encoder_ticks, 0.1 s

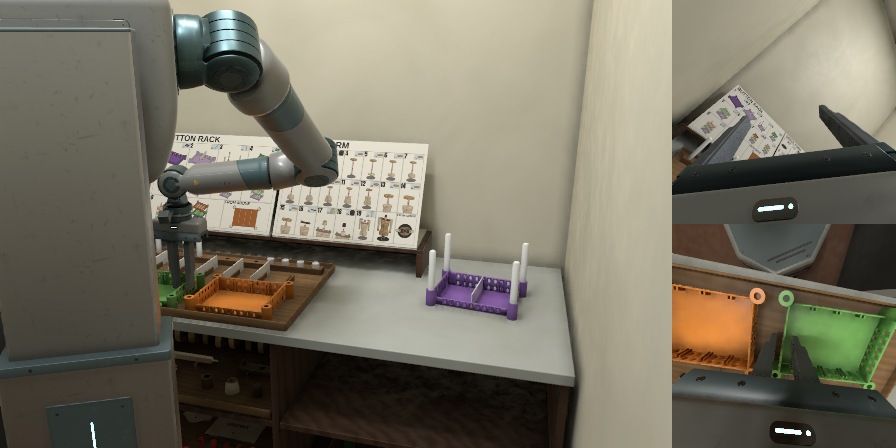R joints 48 33 -85 109 -129 85 105, 460 -128 47, 0 0 -100, 47 88 0, 26. L joints -8 21 -24 121 -19 9 93, 524 68 347, 75 -56 37, -57 -25 78, 128. Torso joints 831. Base. Camera -1023 -166 624, 93 -22 -28, -23 -97 0
2599,2423,1084,3289,584,3013,3239,26,1952,2283,1779,3429,1836,2150,3105,128,831,0,0,2048

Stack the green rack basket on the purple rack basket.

2583,2418,1078,3263,566,2990,3228,26,1952,2283,1779,3429,1836,2150,3105,128,831,0,0,2048
